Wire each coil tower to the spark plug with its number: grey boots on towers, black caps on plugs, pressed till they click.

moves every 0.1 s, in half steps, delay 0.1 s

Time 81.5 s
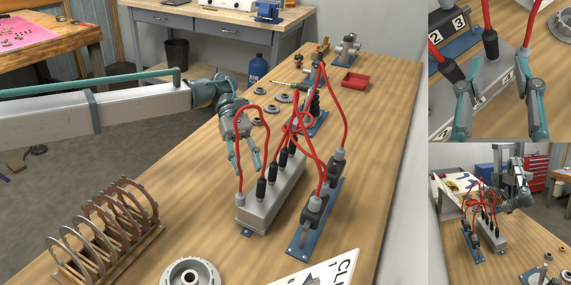C535 R519617391525547416404502472036e483588427

R467518471520510499500
hold
R491506492507504500503
R497502498
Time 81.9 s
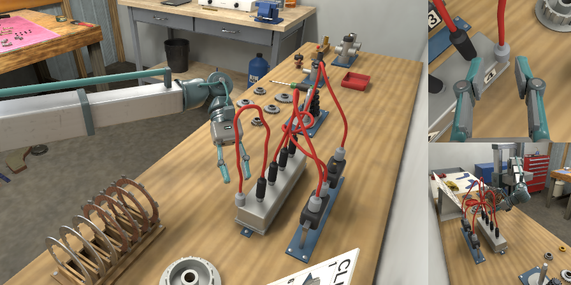C535 R513620386520557421402505478036e479586420

hold
hold
hold
hold
R499500497499490502500
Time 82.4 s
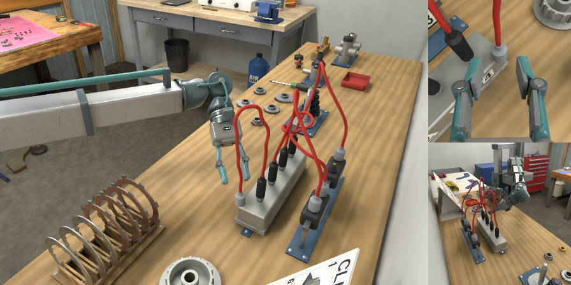C535 R513620386520558421402505479039e479586420

R496500495497482501500
R492500494497470501500
R487500494498462499500
R486500493498454499500
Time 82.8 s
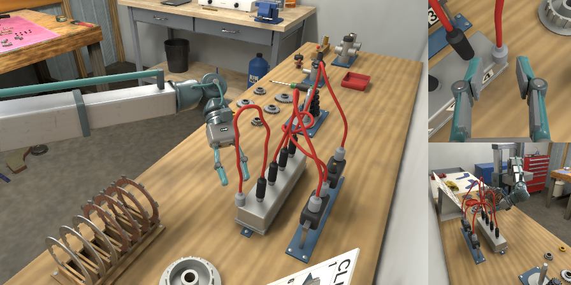C535 R512620385527557423405504469039e476586418

R485500490498450499500
R485500490496450499500
R487500491496450499500
R486500493497452501500
